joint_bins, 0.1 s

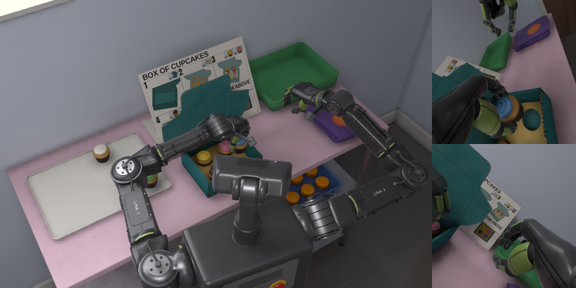R joints 31 85 -11 110 86 -48 6, 503 -385 208, 41 13 -91, 87 27 42, 22, tips 15 28 125, 24 65 125, 6 65 126, -10 40 66, -21 39 59. L joints 92 1 -82 87 63 -64 38, 479 -185 138, 13 -6 -99, -62 78 -13, 50, tips 15 -12 125, 23 -78 126, 6 -77 125, -10 -41 61, -22 -39 56. Torso joints 363. Base. Camera -599 313 1422, 63 -24 -74, -37 -93 -1

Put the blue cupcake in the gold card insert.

127 128 128 128 128 129 128 59 128 128 128 128 128 128 128 128 128 128 128 128 128 128 128 125 130 122 131 124 134 132 93 128 128 128 128 128 128 128 128 128 128 128 128 128 128 128 129 128 128 128
